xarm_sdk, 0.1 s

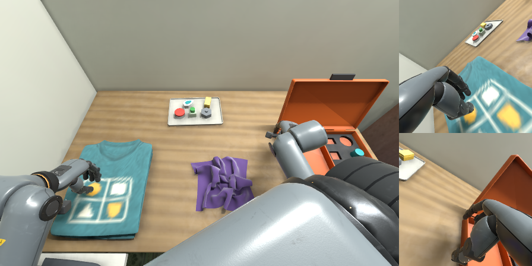R 302 -479 80, 3 -1 -100, 68 -73 3, 48, tips 16 2 123, 27 90 125, 6 44 74, -13 40 67. L 437 165 127, -2 1 -100, -81 58 2, 14, tips 17 -31 124, 25 -62 125, 6 -62 125, -14 -63 121. Base. Camera 114 -34 654, 52 -28 -81, -47 -88 0
right.set_servo_cartesian([301.9, -478.6, 80.0, 178.5, -0.8, 43.3])
right.set_gripper_position(424)
right.move_thumb(16.4, 2.5, 123.3)
right.move_index(27.5, 90.0, 125.0)
right.move_middle(5.6, 43.7, 74.4)
right.move_ring(-13.1, 40.3, 66.5)
left.set_servo_cartesian([437.1, 164.8, 127.3, 178.8, -0.2, -125.5])
left.set_gripper_position(128)
left.move_thumb(17.1, -31.1, 123.8)
left.move_index(24.9, -62.1, 124.5)
left.move_middle(5.6, -62.1, 124.7)
left.move_ring(-14.0, -63.0, 121.2)
base.move(0.0, 0.0, 0.0)

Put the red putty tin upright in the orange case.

right.set_servo_cartesian([344.3, -441.4, 81.9, 179.0, -1.2, 46.3])
right.set_gripper_position(426)
right.move_thumb(16.5, 1.9, 123.3)
right.move_index(27.0, 90.2, 125.0)
right.move_middle(5.6, 43.9, 74.2)
right.move_ring(-13.1, 40.3, 66.6)
left.set_servo_cartesian([437.3, 164.7, 127.3, 178.8, -0.2, -125.5])
left.set_gripper_position(126)
left.move_thumb(17.2, -30.8, 123.9)
left.move_index(24.8, -62.2, 124.3)
left.move_middle(5.6, -61.4, 124.3)
left.move_ring(-14.4, -63.0, 121.2)
